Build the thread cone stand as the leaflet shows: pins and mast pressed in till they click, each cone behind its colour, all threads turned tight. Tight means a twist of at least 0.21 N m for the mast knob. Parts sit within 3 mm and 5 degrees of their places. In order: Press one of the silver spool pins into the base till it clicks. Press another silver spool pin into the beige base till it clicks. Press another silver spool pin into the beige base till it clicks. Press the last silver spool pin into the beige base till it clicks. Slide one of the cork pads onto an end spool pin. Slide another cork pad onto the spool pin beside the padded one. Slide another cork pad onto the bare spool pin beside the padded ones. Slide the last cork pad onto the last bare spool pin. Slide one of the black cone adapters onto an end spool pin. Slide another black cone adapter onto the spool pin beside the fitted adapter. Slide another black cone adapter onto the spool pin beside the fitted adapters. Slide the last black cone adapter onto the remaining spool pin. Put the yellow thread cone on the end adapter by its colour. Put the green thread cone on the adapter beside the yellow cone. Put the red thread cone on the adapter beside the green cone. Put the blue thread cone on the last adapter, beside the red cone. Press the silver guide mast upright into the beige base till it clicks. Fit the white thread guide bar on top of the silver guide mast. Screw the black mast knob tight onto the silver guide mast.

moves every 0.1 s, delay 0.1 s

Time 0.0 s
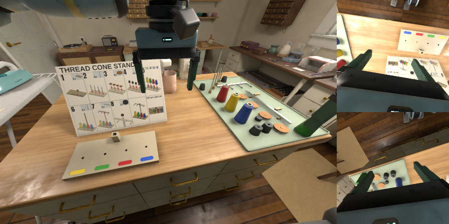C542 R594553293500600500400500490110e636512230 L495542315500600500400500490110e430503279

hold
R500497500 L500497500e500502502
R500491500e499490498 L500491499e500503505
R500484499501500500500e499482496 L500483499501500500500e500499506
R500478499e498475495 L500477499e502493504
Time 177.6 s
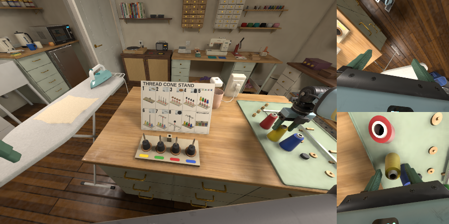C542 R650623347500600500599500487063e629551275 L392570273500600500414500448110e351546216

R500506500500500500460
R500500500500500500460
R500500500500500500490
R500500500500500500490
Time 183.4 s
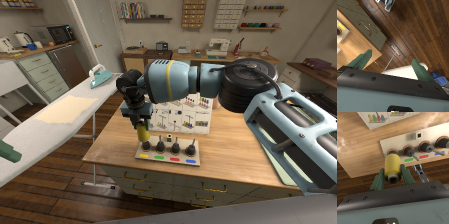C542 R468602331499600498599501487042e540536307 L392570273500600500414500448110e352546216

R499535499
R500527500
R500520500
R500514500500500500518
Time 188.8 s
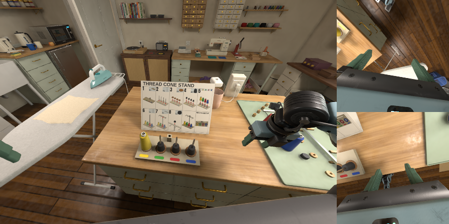C542 R585603311501599516599501487064e640545253 L392570273500600500414500448110e351546216

R553503490502501499500
R553502491502500499500
R552502490502500499500
R552502490502500500500e497521461
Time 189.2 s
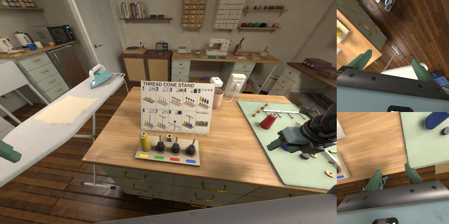C542 R608604306502598520599501487064e644556230 L392570273500600500414500448110e352546216

R553502490502500500500e495519467
R553502491502500499500e494517474
R552502491502500499500
R552503491502500499500
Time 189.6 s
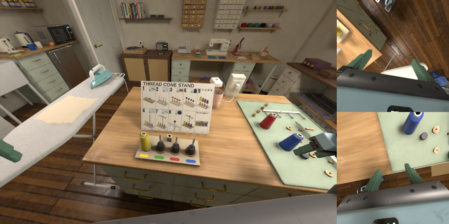C542 R632605302502597523599501487064e642566216 L392570273500600500414500448110e351546216

R552503490502500499500e496506485
R552502490503500499500e496508490
R553502490503500499500e497506493
R553501491503500499500e499502498
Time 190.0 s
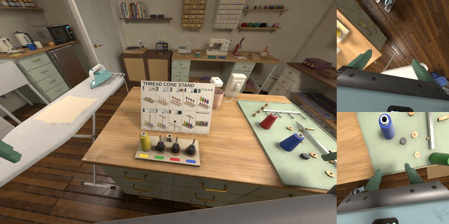C542 R655606297503596527599501487064e640568209 L392570273500600500414500448110e352546216

R552502490e501498502
R552502490502500500500e502498506
R552502491503500500500e503496509
R552502491503500499500e504495513
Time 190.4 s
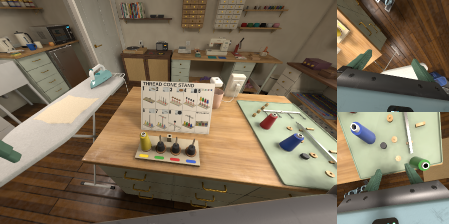C542 R679607292502595530599501487064e640568209 L392570273500600500414500448110e352546216

R550503492e505492518
R546505493502501499500e505492520
R534507495e504494517
R521508497501500499500
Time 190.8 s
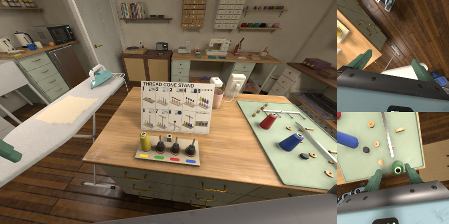C542 R700610288503594534599501487064e642565216 L392570273500600500414500448110e351545216

R510505499
hold
hold
hold
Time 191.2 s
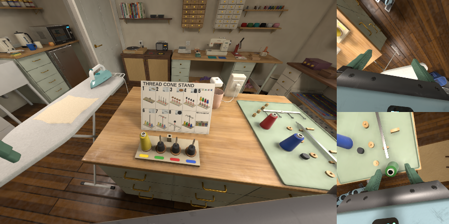C542 R703611287504594534599501487064e642564219 L392570273500600500414500448110e352546216

hold
R499501500
R497503500
R495509499
R494516498
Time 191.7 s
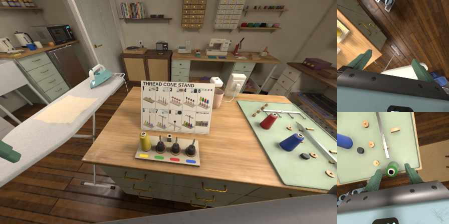C542 R703612287504594534599500487064e642564219 L392570273500600500414500448110e352546216

R495522498
R497524499e498509498
R498522500500500500500
R499519500500500500460
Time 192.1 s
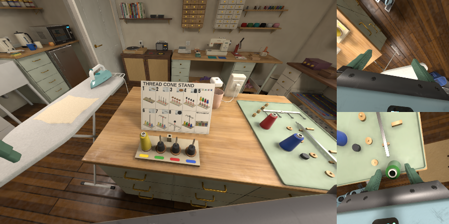C542 R701622287504594534599500487064e641567217 L392570273500600500414500448110e352546216

R500512500500500500460
R500504500500500500460
R500500500500500500460
R500500500500500500490
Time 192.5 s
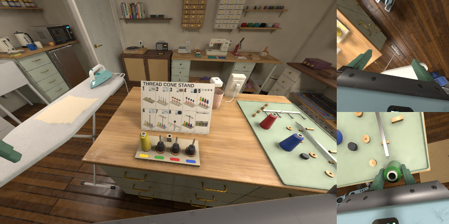C542 R701626287504594534599500487044e641569217 L392570273500600500414500448110e352546216

R500500500500500500490
R500500500500500500490
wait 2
R500498500
R500495500
R497483501
R491471504
R478467508e498500489
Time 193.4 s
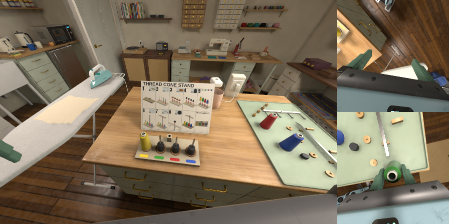C542 R700623287504594534599500487044e641568216 L392570273500600500414500448110e351546216

R465469513500501499500e497503486
R456477518e497503488
R451485520e498500491
R449492519e499500495
